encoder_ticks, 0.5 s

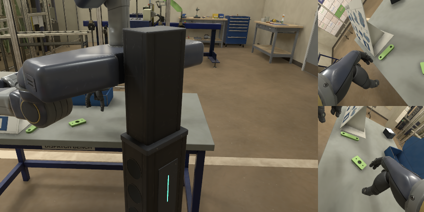R joints 57 97 -104 112 65 -43 55, 486 -156 97, -2 12 -99, 96 27 1, 75, tips 15 2 125, 24 92 126, 6 92 125, -10 40 66, -21 39 59. L joints 21 84 -83 93 48 -104 91, 529 98 137, -4 6 -100, -88 -47 1, 62, tips 15 -8 125, 24 -85 126, 7 -85 126, -10 -40 66, -21 -39 60. Torso joints 501. Base. Camera -551 420 601, 65 -65 -40, -70 -71 2
2695,3149,863,3317,2784,1561,2670,75,15,2,125,24,92,126,6,92,125,-10,40,66,-21,39,59,2288,3005,1101,3109,2592,862,3085,62,15,-8,125,24,-85,126,7,-85,126,-10,-40,66,-21,-39,60,501,0,0,2048

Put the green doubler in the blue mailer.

2508,3044,865,3161,2625,1425,2939,75,15,2,125,24,92,126,6,92,125,-10,41,67,-21,39,59,2154,2960,1072,2811,2533,939,3112,62,15,-8,125,24,-86,126,7,-85,126,-10,-40,66,-21,-39,59,501,0,0,2048
